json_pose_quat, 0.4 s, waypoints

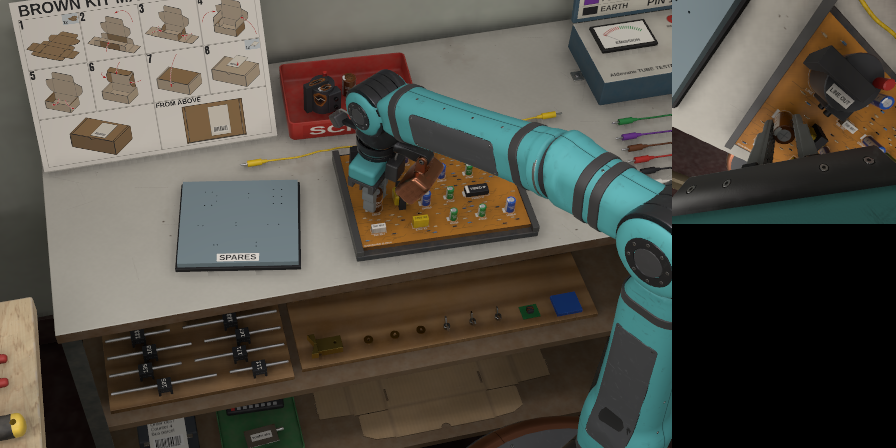R 523 290 847, 0 0 -100, 78 -63 0, 25. Camera -687 559 2287, 62 -10 -77, -16 -99 1
{"arm": {"position": [0.523, 0.290, 0.847], "rotation": [0.001, -0.901, -0.433, 0.000], "gripper": 0.025}}

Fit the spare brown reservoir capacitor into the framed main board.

{"arm": {"position": [0.523, 0.290, 0.854], "rotation": [0.000, -0.902, -0.433, 0.000], "gripper": 0.036}}
